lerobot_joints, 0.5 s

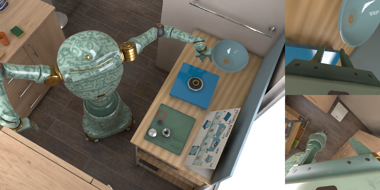R joints 15 132 -4 105 164 -103 40, 344 -454 374, 0 0 -100, 0 -100 0, 110. L joints 124 126 -102 90 -143 91 -97, 182 781 157, 24 38 -89, 50 74 45, 48. Torso joints 357. Base. Camera 971 -50 1808, -38 17 -91, 36 93 2
{"right_j1.pos": 14.6, "right_j2.pos": 132.1, "right_j3.pos": -4.2, "right_j4.pos": 105.2, "right_j5.pos": 163.9, "right_j6.pos": -102.9, "right_j7.pos": 40.5, "right_grip.pos": 100, "left_j1.pos": 124.2, "left_j2.pos": 126.1, "left_j3.pos": -101.8, "left_j4.pos": 89.5, "left_j5.pos": -142.9, "left_j6.pos": 90.6, "left_j7.pos": -96.9, "left_grip.pos": 43, "t1.pos": 357.1, "forward.pos": 0.0, "left.pos": 0.0, "turn_left.pos": 0.0}

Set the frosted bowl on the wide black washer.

{"right_j1.pos": 14.5, "right_j2.pos": 132.1, "right_j3.pos": -4.2, "right_j4.pos": 105.3, "right_j5.pos": 163.8, "right_j6.pos": -102.8, "right_j7.pos": 40.5, "right_grip.pos": 100, "left_j1.pos": 117.4, "left_j2.pos": 127.5, "left_j3.pos": -103.2, "left_j4.pos": 85.4, "left_j5.pos": -144.4, "left_j6.pos": 75.4, "left_j7.pos": -75.6, "left_grip.pos": 43, "t1.pos": 357.2, "forward.pos": -0.1, "left.pos": 0.0, "turn_left.pos": 0.0}
